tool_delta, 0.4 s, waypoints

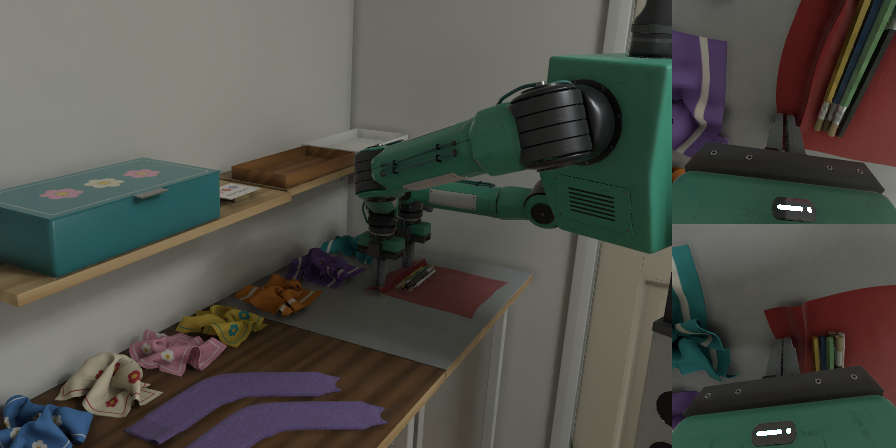R 214 676 1838, 0 100 1, 87 0 -50, 1. L 129 676 1702, -1 100 0, 87 1 -49, 5. Base. Camera 689, 1 30 96, 100 -3 0

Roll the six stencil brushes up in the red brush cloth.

R500501503499499500499 L499502503500500500502 B500500500
